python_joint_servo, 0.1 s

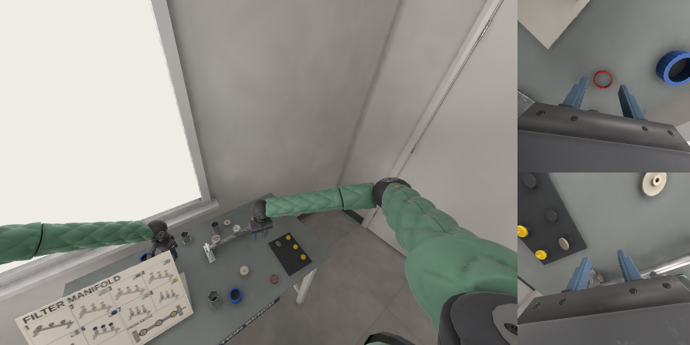R joints 64 44 -98 105 64 -71 63, 667 -178 904, 0 -1 -100, -7 100 -1, 49. L joints 79 42 -124 91 -102 49 -160, 731 289 839, 0 0 -100, 60 80 0, 56. Torso joints 935. Base. Camera 151 -23 1710, 78 -22 -59, -27 -96 0
right.servo_j([1.124, 0.767, -1.715, 1.829, 1.113, -1.234, 1.098])
right.gripper.move(0.049)
left.servo_j([1.382, 0.731, -2.164, 1.592, -1.779, 0.855, -2.797])
left.gripper.move(0.056)
torso.move(0.935)
base.move(0.000, 0.000, 0.000)

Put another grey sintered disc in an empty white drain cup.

right.servo_j([1.116, 0.784, -1.718, 1.852, 1.040, -1.199, 1.111])
right.gripper.move(0.013)
